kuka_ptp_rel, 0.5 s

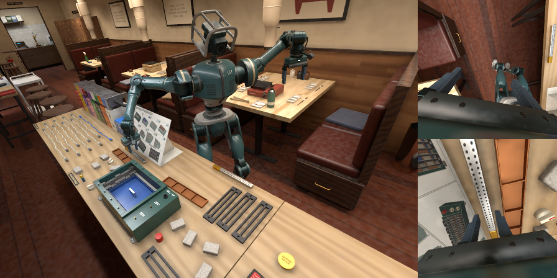R joints 84 133 -123 105 -107 61 -48, 12 -611 52, -19 -8 -98, 44 -90 -1, 34. L joints 1 121 22 113 127 -97 31, 329 352 432, 0 0 -100, 0 -100 0, 110. Torso joints 434. Base. Camera 1269 -425 814, -81 22 -54, 32 94 -9

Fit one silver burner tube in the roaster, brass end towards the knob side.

R: PTP_REL {A1 2.59, A2 -2.92, A3 -5.98, A4 -3.28, A5 -1.34, A6 -3.78, A7 1.58}
L: PTP_REL {A1 -0.09, A2 0.09, A3 0.07, A4 -0.09, A5 0.06, A6 0.00, A7 -0.04}
